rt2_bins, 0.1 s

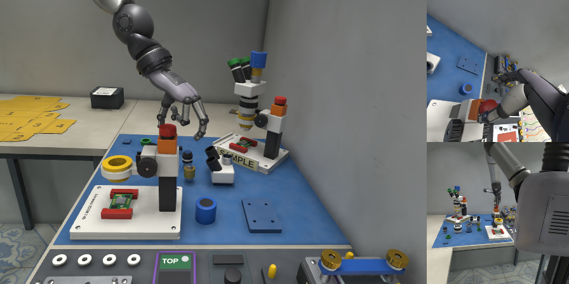R 217 -602 209, 0 1 -100, -20 -98 -1, 70, tips 11 -7 103, 20 75 105, 6 75 105, -8 34 55. Base. Camera -254 -768 413, 89 19 -42, 24 -97 7

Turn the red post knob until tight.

0 128 127 128 128 128 128 56 129 130 128 128 128 128 128 128 128 128 128 128 128 128 128
